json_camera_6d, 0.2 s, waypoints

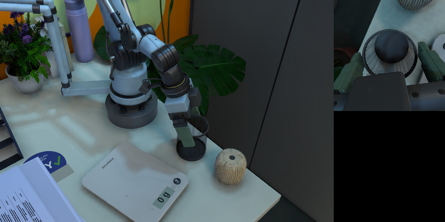R 63 43 812, 31 75 59, -21 66 -72, 94. Camera 1414, 1 -74 -67
{"arm": {"position": [0.063, 0.043, 0.812], "rotation": [0.927, -0.103, -0.360, -0.208, 0.658, -0.724], "gripper": 0.094}}

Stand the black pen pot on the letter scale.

{"arm": {"position": [0.070, 0.060, 0.825], "rotation": [0.927, -0.104, -0.360, -0.208, 0.657, -0.724], "gripper": 0.094}}
